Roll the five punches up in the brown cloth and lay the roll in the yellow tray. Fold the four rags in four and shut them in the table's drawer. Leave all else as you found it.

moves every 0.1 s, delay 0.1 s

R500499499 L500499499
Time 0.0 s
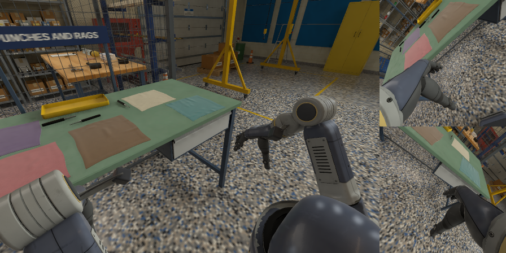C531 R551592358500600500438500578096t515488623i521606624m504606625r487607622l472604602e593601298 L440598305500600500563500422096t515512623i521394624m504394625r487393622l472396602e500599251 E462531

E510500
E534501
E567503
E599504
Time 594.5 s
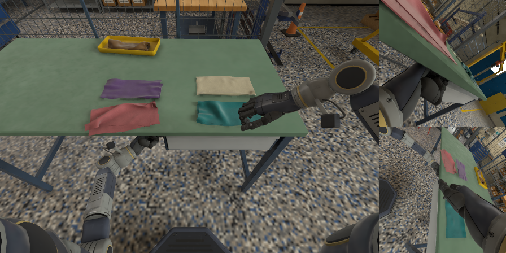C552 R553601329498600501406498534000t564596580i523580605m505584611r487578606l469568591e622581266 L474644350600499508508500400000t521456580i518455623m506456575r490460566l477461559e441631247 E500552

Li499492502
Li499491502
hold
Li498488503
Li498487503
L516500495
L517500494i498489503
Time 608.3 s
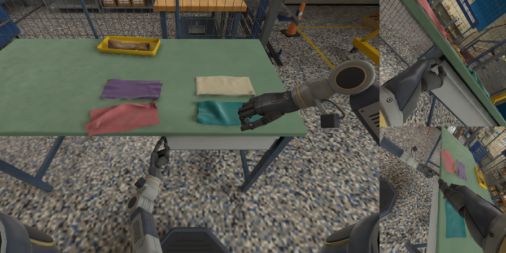C552 R553601329498600501406498534000t564596580i523580605m505584611r487578606l469568591e622581266 L486648336583500556556500417000t533422594i530379616m506460564r490462559l478463554e490617224 E500552

L518499496i497532510
Li497534510
Li497536511
Li497538511
Li497539511
Li496540511
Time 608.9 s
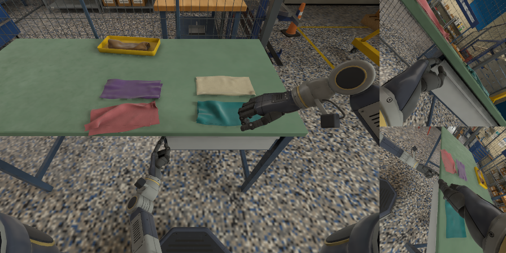C552 R553601329498600501406498534000t564596580i523580605m505584611r487578606l469568591e622581265 L486648336583500556556499417000t533422594i530379616m506460564r490462559l478463554e490617224 E500552

L518499495500508501500i496541511
L519499494501509501500
L520499493501510501500e495503500
L521499493501510501500e498502501
L521499493501510501500i496541511e497502500
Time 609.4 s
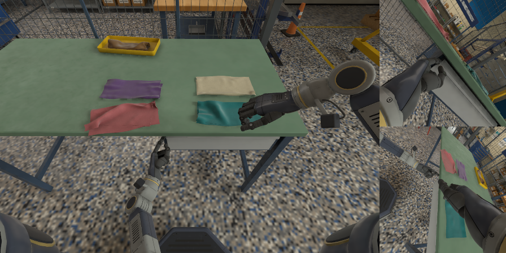C552 R553601329498600501406498534000t564596580i523580605m505584611r487578606l469568591e622581265 L486648335584500554554499416000t533422594i530377615m506460564r490462559l478463554e490617224 E500552

L522499492501510501500
Li496545511
hold
hold
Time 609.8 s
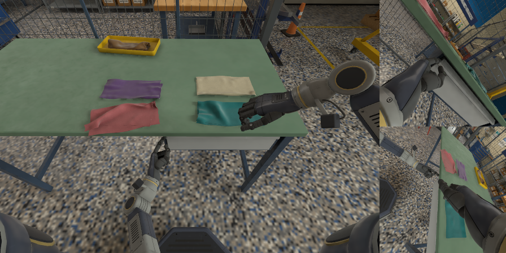C552 R553601329498600501406498534000t564596580i523580605m505584611r487578606l469568591e622581265 L487648334585500552552499415000t533422594i530377615m506460564r490462559l478463554e490617224 E500552

L522499494501509501500
L522499493
L522499492501510501500
L522498492501511501500e498502500
L522498492
